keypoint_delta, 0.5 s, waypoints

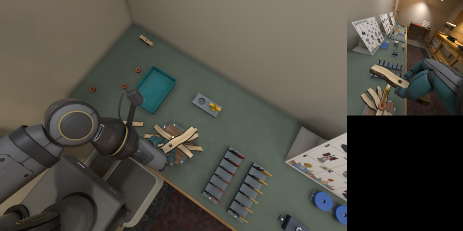R -12 392 12, 35 90 25, 58 0 -82, 9, tips 13 23 104, 13 52 105, 5 38 53. Base. Camera 729, 0 97 23, 100 0 0

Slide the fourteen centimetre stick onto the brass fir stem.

R507504521505500491494500507t501507498i501493498m500500500 B500501500
